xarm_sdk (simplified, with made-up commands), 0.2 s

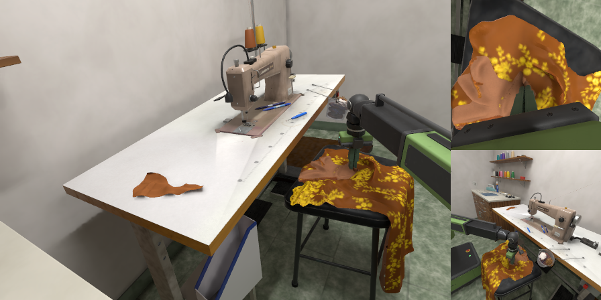R 447 -609 549, 0 0 -100, -91 -42 0, 2. Camera 318 400 1175, 52 -71 -47, -84 -53 -14
arm.set_servo_cartesian([446.7, -608.9, 549.1, -179.9, 0.1, -65.0])
arm.set_gripper_position(15)

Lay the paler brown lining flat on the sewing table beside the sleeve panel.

arm.set_servo_cartesian([446.6, -609.0, 549.2, -179.9, 0.1, -65.0])
arm.set_gripper_position(10)
